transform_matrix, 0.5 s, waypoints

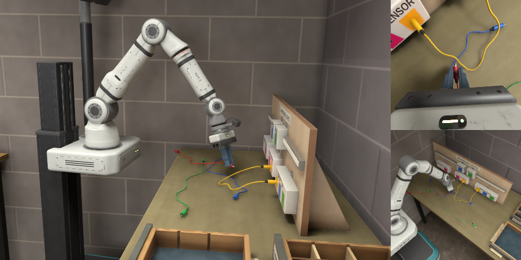R 615 -59 69, 31 -17 -94, -48 -88 0, 12. Base. Camera 730 -1375 476, -18 96 -21, 98 19 2
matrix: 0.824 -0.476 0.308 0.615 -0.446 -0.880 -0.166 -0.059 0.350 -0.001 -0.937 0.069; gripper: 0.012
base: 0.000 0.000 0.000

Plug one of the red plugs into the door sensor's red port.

matrix: 0.906 0.026 0.422 0.701 0.022 -1.000 0.013 0.015 0.422 -0.003 -0.907 0.082; gripper: 0.000
